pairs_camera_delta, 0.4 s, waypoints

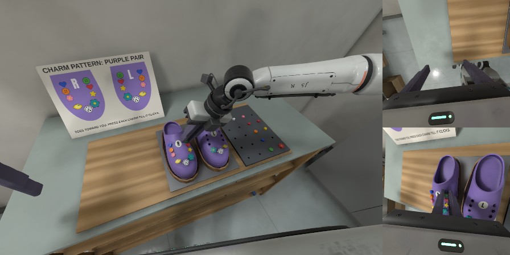R -17 38 497, -46 52 71, 85 4 52, 13. L -390 146 287, 0 65 76, 94 -26 22, 110. Base. Head -7 49. Camera 1335, 0 -65 -76

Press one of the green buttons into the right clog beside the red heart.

R: position x=+0 y=+1 z=+2 rotation rx=+0.0 ry=+0.1 rz=+0.0 grip=+15 | L: position x=+0 y=+0 z=+0 | head pan=-0.1 tilt=+0.0
